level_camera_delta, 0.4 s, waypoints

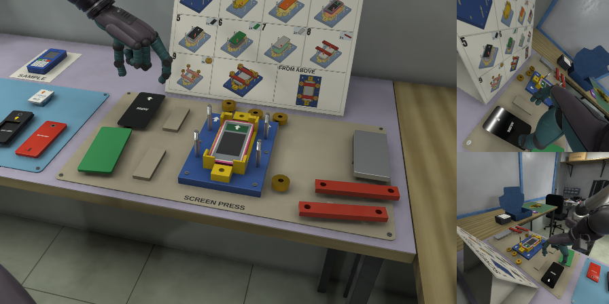R -164 402 758, 1 100 0, 97 -1 -22, 71, tips 15 4 124, 24 90 125, 6 90 125, -10 40 66, -21 39 60. Camera 503, 1 62 78, 100 -2 0

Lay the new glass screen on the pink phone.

R489589511500499501499t500500500i500500500m500501500r500500500l500500500
